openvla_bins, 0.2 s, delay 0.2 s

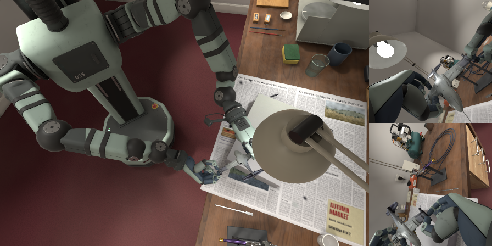R 112 146 612, 97 -21 -14, 24 92 30, 0, tips 15 29 91, 16 44 92, 6 38 53, -8 36 47. L 201 99 594, 42 85 31, -10 -29 95, 11, tips 15 -22 91, 15 -54 92, 5 -37 57, -8 -35 51. Camera 1522, -9 -43 -90

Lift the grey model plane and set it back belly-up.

127 129 128 128 128 128 0 128 128 128 128 128 128 128 128 128 128 128 128 128 128 128 128 128 128 0 128 128 128 128 128 128 128 128 128 128 128 128
